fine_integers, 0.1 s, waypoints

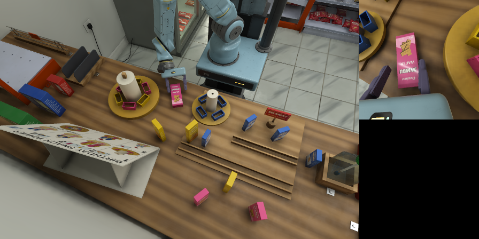R 420 -136 875, 68 40 -61, 51 -86 0, 63. Base. Camera 888 171 1604, -42 -25 -87, -40 91 -7
41978,-13581,87464,-25410,-6916,-12425,6287,0,0,0

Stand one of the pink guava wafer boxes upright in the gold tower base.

41886,-13355,86610,-25410,-6834,-12374,6287,2,-1,0
